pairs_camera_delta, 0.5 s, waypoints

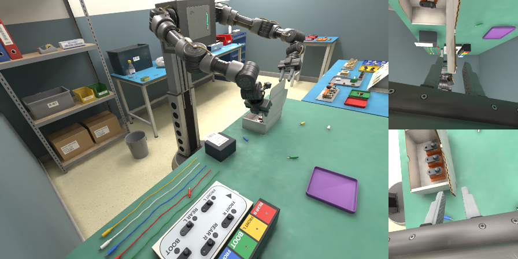R 341 -83 936, 50 37 78, 73 30 -61, 30. L 504 -279 1037, -41 88 -24, 69 12 -71, 36. Base. Camera 645, -11 -83 -54

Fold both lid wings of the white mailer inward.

R: position x=+17 y=+13 z=+28 rotation rx=-0.1 ry=+0.1 rz=+0.0 | L: position x=-19 y=+38 z=-11 rotation rx=-0.1 ry=+0.0 rz=-0.2 | base forward=+0 left=+0 turn_left=+0.0
